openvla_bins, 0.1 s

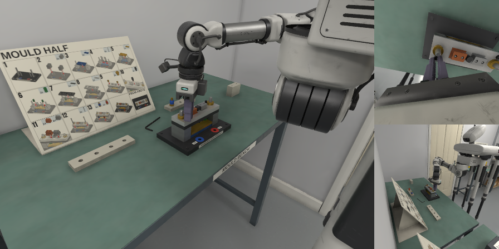R 4 -25 670, -4 86 51, 27 -48 84, 8. Base. Camera 418, 4 -86 -51

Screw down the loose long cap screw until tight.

128 128 127 127 159 146 0 128 128 128
